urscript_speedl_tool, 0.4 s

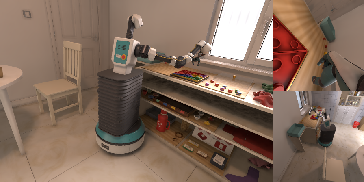R 668 299 1533, 29 92 27, -63 -2 77, 25, tips 15 19 125, 15 74 125, 7 44 74, -10 41 64, -22 40 58. Base. Camera 1215, 3 40 92, 100 -7 0

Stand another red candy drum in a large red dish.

speedl(in_tool([-0.079, 0.254, 0.036, 0.10, 0.23, 0.28]), a=5)
rq_move(190)
set_thumb([0.000, 0.003, 0.000])
set_index([0.000, 0.000, 0.000])
set_middle([0.000, 0.000, 0.000])
set_ring([0.000, -0.003, 0.000])
set_little([-0.001, -0.004, 0.004])
set_base([0.000, 0.000, 0.000])
